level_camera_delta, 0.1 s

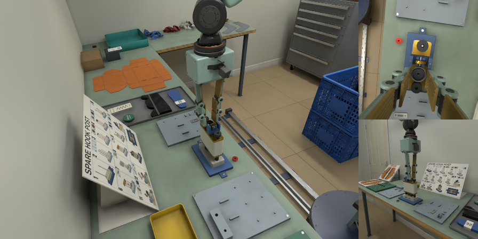R 67 466 604, 0 100 0, -93 0 -36, 34. Base. Camera 647, -5 61 79, 100 8 0

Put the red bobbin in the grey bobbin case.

R500494500500500500508 B500500500
